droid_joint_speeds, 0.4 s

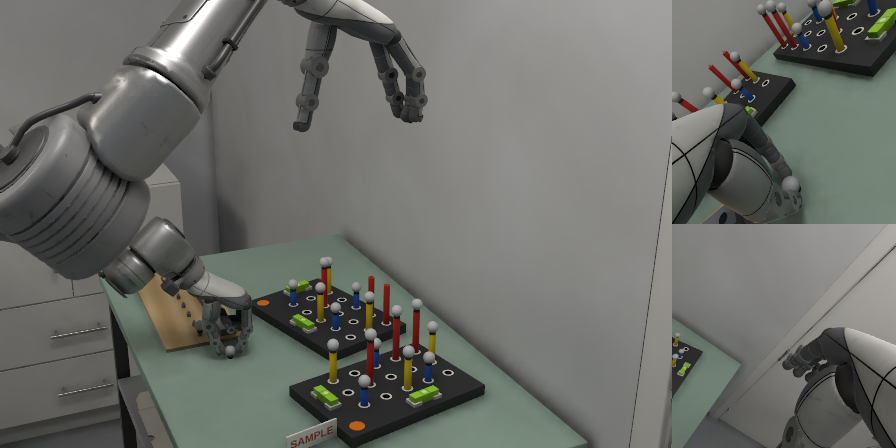R joints 65 91 -20 93 -91 96 -159, 538 -427 564, 0 0 -100, 100 0 0, 104, tips 9 -10 133, 25 112 135, 7 113 135, -11 113 131. L joints 32 37 -69 117 7 -80 75, 534 86 23, 0 0 -100, -99 13 0, 6, tips 16 -35 134, 17 -66 136, 7 -47 80, -11 -43 72. Torso joints 831. Base. Camera 148 -1282 792, 37 86 -36, 92 -40 0

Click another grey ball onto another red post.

[-0.01, 0.00, 0.00, 0.00, 0.00, -0.01, 0.00, 0.00, 0.000, 0.000, 0.000, 0.000, 0.000, 0.000, 0.000, 0.000, 0.000, 0.000, 0.000, 0.000, 0.05, 0.02, 0.01, 0.05, 0.06, -0.05, 0.00, 1.00, 0.000, -0.019, -0.006, 0.003, 0.016, -0.006, 0.000, -0.001, -0.011, 0.000, 0.000, -0.011, 0.003, 0.000, 0.000, 0.000]
